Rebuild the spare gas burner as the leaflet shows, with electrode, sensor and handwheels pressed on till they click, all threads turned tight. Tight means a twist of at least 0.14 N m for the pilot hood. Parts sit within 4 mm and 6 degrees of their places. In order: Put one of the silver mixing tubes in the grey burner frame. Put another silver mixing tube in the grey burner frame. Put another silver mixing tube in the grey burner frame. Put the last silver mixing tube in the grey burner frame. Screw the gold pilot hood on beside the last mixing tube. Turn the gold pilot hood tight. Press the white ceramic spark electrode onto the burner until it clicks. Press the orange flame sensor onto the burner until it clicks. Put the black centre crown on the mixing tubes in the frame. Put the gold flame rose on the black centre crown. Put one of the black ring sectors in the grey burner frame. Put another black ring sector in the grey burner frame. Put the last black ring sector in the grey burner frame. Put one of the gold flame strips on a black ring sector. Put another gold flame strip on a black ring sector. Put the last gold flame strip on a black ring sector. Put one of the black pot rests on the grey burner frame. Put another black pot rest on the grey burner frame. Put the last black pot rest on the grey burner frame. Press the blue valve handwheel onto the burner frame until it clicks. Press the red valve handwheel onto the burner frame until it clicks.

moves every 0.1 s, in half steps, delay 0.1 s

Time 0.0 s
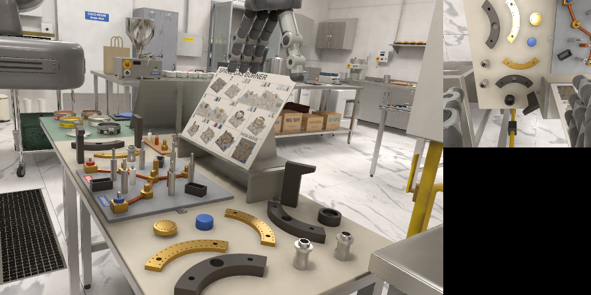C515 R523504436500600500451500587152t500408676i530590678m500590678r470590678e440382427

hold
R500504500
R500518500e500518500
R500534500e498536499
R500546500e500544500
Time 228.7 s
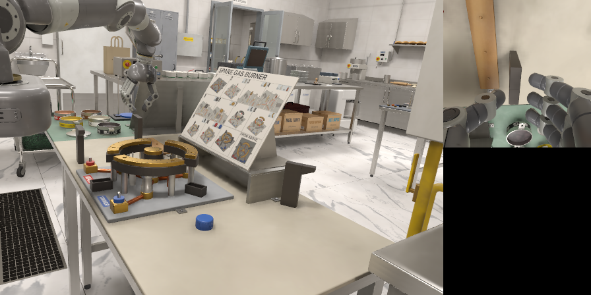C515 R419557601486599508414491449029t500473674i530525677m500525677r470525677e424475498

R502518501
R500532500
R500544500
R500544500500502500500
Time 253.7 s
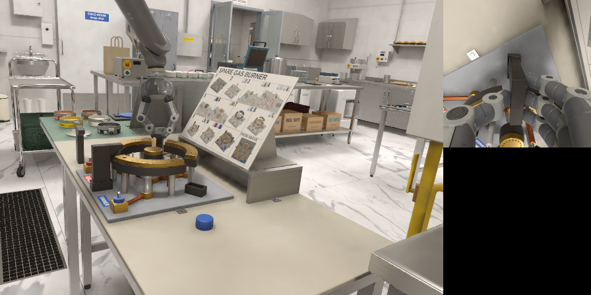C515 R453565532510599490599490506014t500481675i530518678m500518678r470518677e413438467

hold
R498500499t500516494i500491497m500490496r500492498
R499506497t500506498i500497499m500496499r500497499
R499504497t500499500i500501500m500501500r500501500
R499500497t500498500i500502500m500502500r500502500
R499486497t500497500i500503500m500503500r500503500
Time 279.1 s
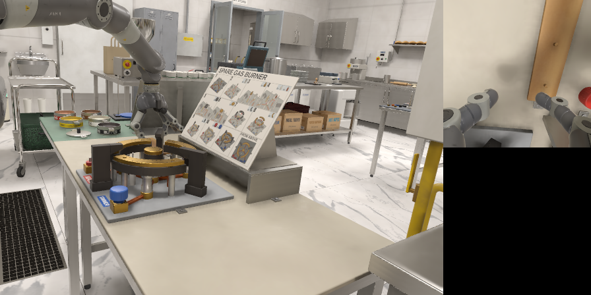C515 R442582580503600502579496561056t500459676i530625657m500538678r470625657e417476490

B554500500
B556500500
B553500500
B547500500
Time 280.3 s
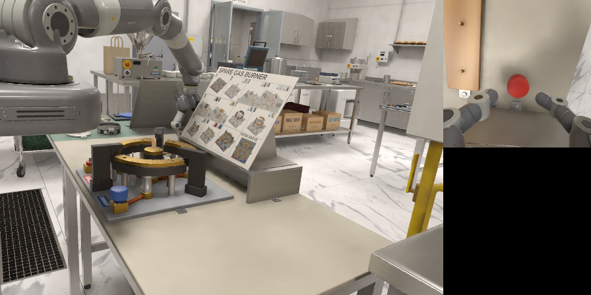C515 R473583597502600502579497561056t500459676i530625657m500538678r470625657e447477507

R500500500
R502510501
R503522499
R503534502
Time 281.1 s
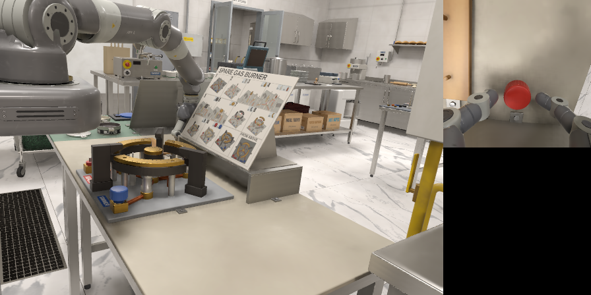C515 R474593598502600502579497561056t500459676i530625657m500538678r470625657e447486508

hold
hold
R501500498
Rt500504500m500496500
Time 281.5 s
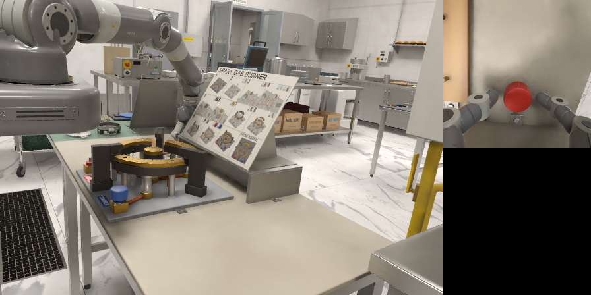C515 R474593597502600502579497561056t500459676i530625657m500538678r470625657e447486508

R500500500t500512500m500489500
Rt500512500m500489500
R500502500t500504499i500499501m500495499r500499501
Rt500513496i500496504m500481494r500496504
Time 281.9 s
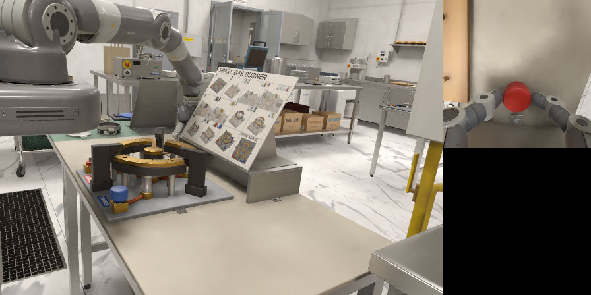C515 R474593597502600502579497561039t500468676i530624657m500530678r470624657e447486508

Rt500523491i500493506m500464485r500493506
Rt500531487i500493506m500455478r500492507
Rt500530488i500492506r500491507
R500496500t500531488i500492506m500456478r500493505
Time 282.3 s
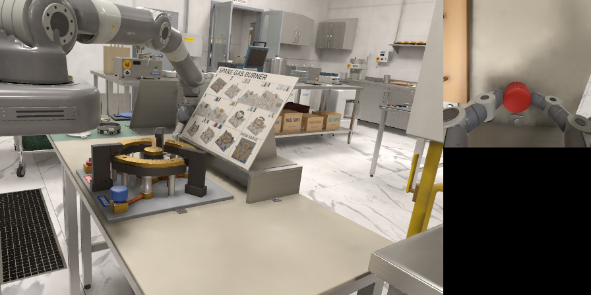C515 R474594597502600502579497561035t500470675i530616664m500528677r470614666e447486508

R496484499i500492506r500494504
R484472495i500492505r500494504
R455468485500498500500i500492505m500455478r500494504
R425472475500496500500i500492505r500494504
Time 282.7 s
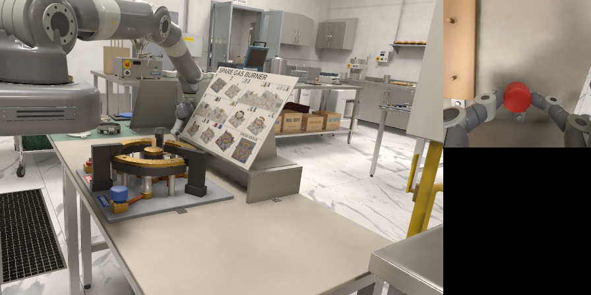C515 R469589596502600502579497562034t500470675i530607670m500528677r470608670e446477508

R408480469498494499500i500492505r500496502
R401484465498492499500
R401484457500490500500
R408484447499490502500i500498501r500497501
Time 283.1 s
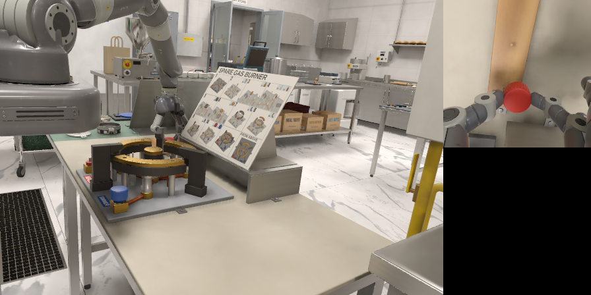C515 R447585588503600503575496566034t500470675i530600675m500528677r470603673e438459505

R418484435499490502500r500496502
R425484425499490502500r500495502
R433484416497490501500i500499500r500495502
R441484411497490501500
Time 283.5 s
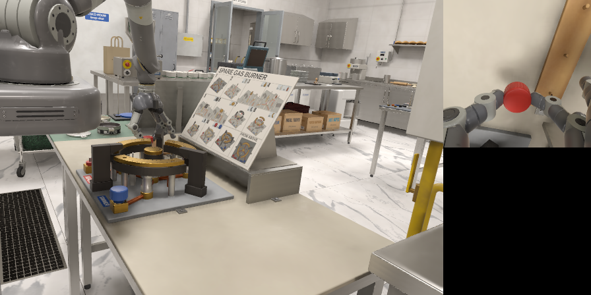C515 R429581570503600503569496573034t500470675i530598675m500528677r470597675e431443499

R446486407499488502500i500499500r500497501e486440462
R452486405499490502500i500497501e487442461
R457486401497490501500e483446460
R460486400497490501500
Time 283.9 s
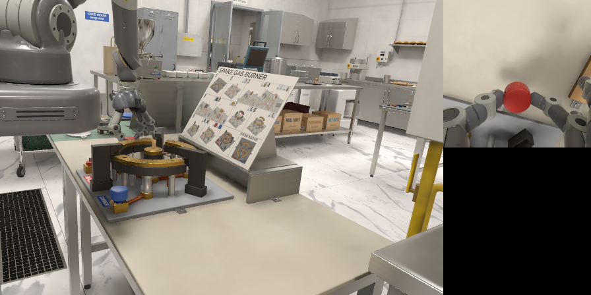C515 R419578551502600503563496577034t500470675i530596676m500528677r470595676e427430490

R462486401497490501500
R464486401497490501500
R463486399497490501500
R462486401499490502500
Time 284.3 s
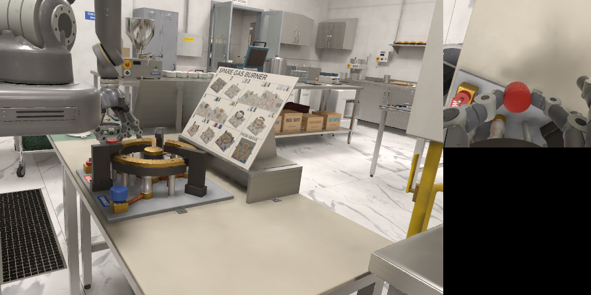C515 R409575526502600503556496583034t500470675i530595676m500528677r470595676e421419481

R464490405500492500500
R468498413498496499500
R477510440
R489518469
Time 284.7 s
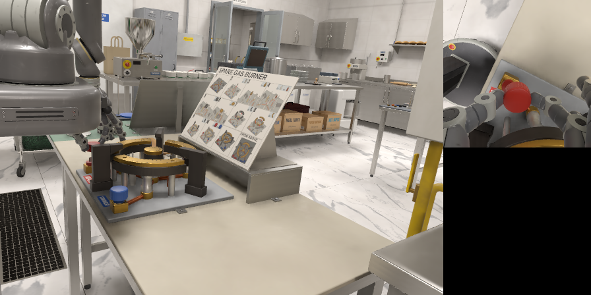C515 R403575510502600504554496584034t500470675i530595676m500528677r470595676e413413474

R496514488
hold
hold
hold
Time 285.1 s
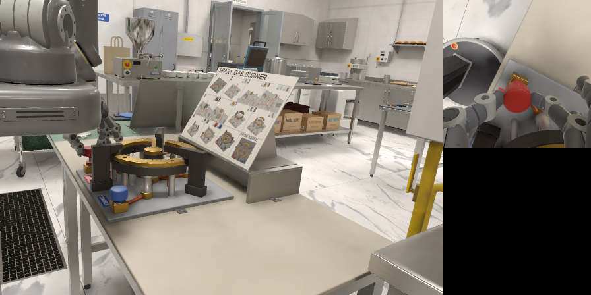C515 R403577509502600503554497584034t500470675i530595676m500528677r470595676e412414475

hold
R500504500
R500508500501500503500
R502508501
R503508499
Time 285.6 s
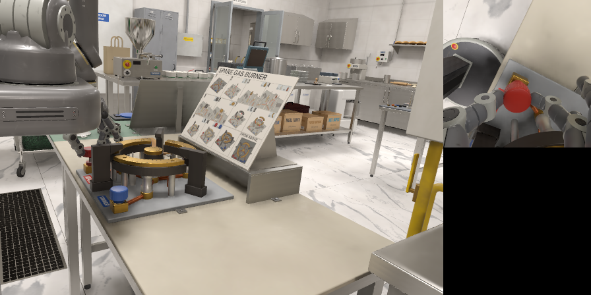C515 R403578509501600503554497584034t500470675i530595676m500528677r470595676e413415476

R500510500
R498510499
R500508500
R500510500
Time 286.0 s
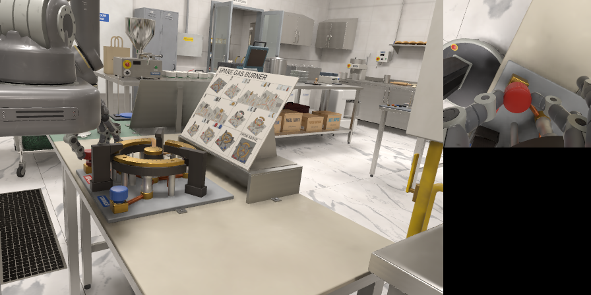C515 R403580509501600503554497584034t500470675i530595676m500528677r470595676e412417478

R498510499
R498510499
R498510499
R498510499
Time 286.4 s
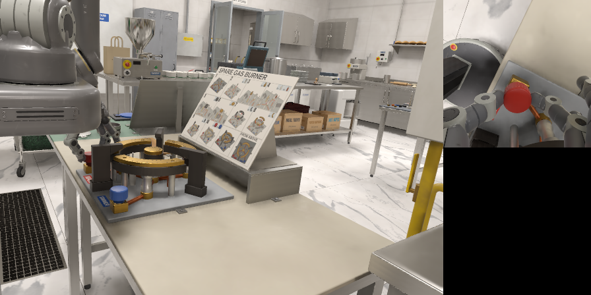C515 R403582509501600503554497584034t500470675i530595676m500528677r470595676e411418480

R500512500
R500514500
R500518500
R498520499500500500500
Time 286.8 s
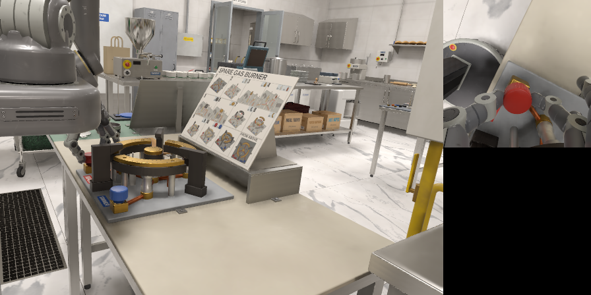C515 R403583509501600503554497584034t500471674i530595676m500528676r470595676e411419481

hold
R499500502
hold
hold
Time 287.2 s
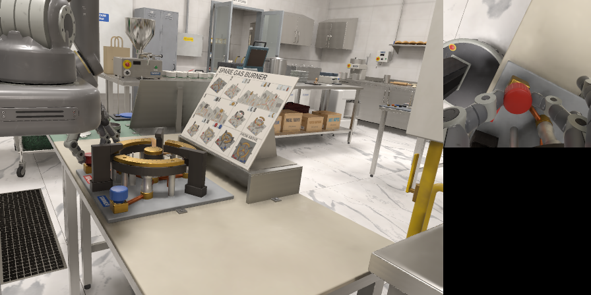C515 R403583509501600503553497584034t500470674i530595676m500528677r470595676e411419480

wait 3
R498504499t500521493m500467487
Rt500506498m500490497
Rt500499500m500501500
R497502501t500498500m500501500
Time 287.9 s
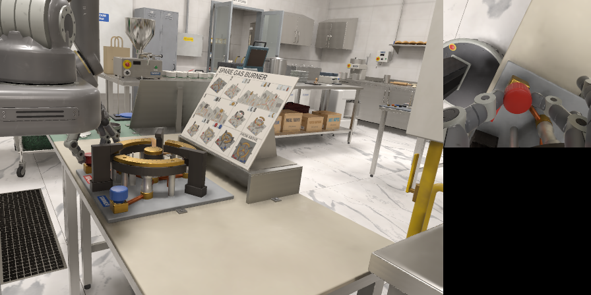C515 R403583509501600504554497584037t500470674i530595676m500529677r470595676e411419481

R500490500t500497500m500502500
R500474500t500495500i500502499m500503500r500502499
R501452498t500485501i500515492m500514501r500514492
R501432498t500477501i500517491m500522501r500520489
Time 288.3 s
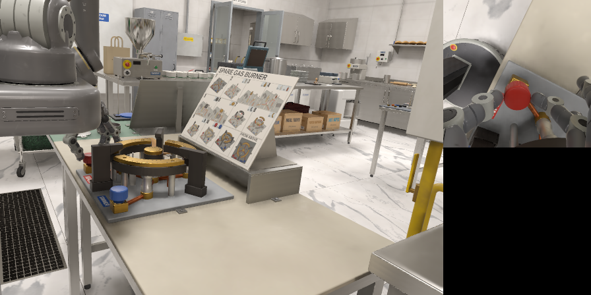C515 R403575509501600504554497584054t500461675i530603672m500538678r470602672e413414475

R500412500t500474501i500516490m500526501r500518489
R500402500i500516489r500513491
R500402500i500513490r500511492
R500410500t500495500
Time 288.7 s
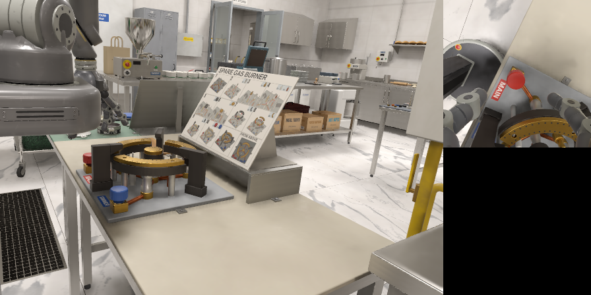C515 R403554509501600504554496584097t500439676i530622660m500560678r470621660e417403456

R500430500i500503497r500506495
R500454500i500503497r500502498
R499478502
Ri500505496
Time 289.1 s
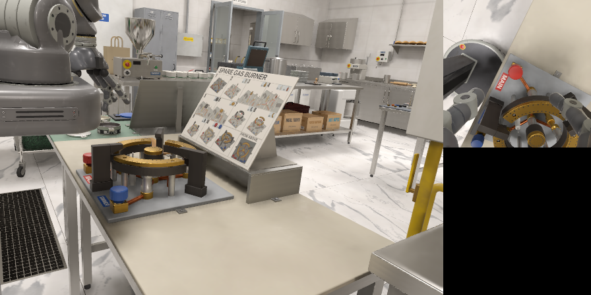C515 R403545509501600504554496584099t500438676i530621660m500560678r470624657e417399445

hold
Ri500503497
hold
hold
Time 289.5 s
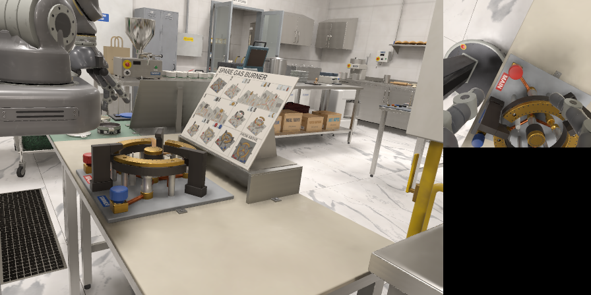C515 R403545509501600503554497584099t500438676i530625657m500560678r470624657e417399446

hold
hold
hold
hold
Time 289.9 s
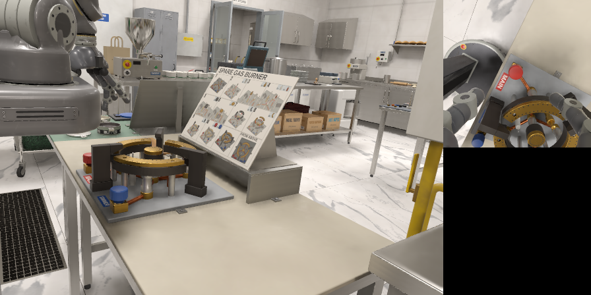C515 R403545509501600503554497584099t500438676i530625657m500560678r470624657e417399446

hold
hold
hold
hold
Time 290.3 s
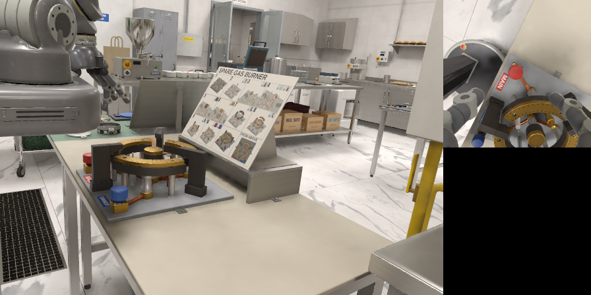C515 R403545509501600503554497584099t500438676i530625657m500560678r470624657e417399446

done
